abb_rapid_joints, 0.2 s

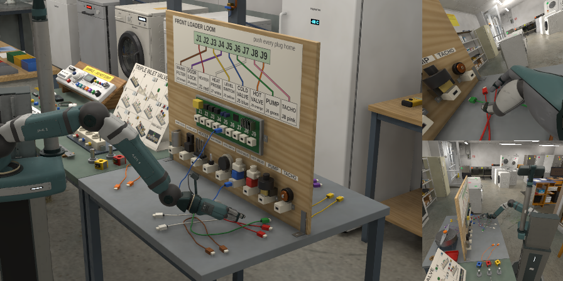R joints -67 68 76 -34 73, 336 741 53, -26 86 -44, 96 29 2, 18, tips 15 24 124, 15 70 125, 6 43 75. Torso joints 668. Base. Camera 2172 91 995, -90 27 -33, 29 96 -1
MoveAbsJ [-66.9,68.1,75.7,-34.0,73.0], vmax, fine, tool0;
g_MoveTo 18.0;
Set_thumb [14.7,23.8,124.3];
Set_index [15.2,70.4,125.3];
Set_middle [6.3,43.1,74.6];
Set_torso [668.5];
Set_base [0.0,0.0,0.0];

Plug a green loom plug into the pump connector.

MoveAbsJ [-67.8,73.2,65.8,-29.4,73.6], vmax, fine, tool0;
g_MoveTo 17.7;
Set_thumb [14.9,23.8,124.3];
Set_index [15.0,70.2,125.3];
Set_middle [6.2,43.1,74.8];
